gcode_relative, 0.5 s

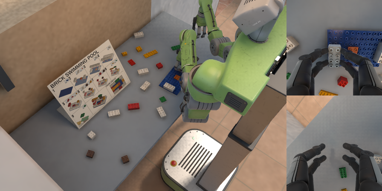R 473 -503 69, 0 0 -100, -77 63 0, 45, tips 18 -31 147, 18 30 147, -18 31 147, -18 -31 147. L 393 -204 41, 0 1 -100, -11 99 1, 26, tips 18 21 146, 18 -21 146, -18 -21 146, -18 21 146. Base. Camera -88 746 1249, 36 -44 -82, -77 -64 0

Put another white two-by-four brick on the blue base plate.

T1 G91 G1 X0.0 Y0.0 Z0.0 A0.0 B0.0 C0.0 S44.8
T2 G91 G1 X-5.7 Y-4.5 Z-3.0 A0.0 B0.0 C0.0 S11.2
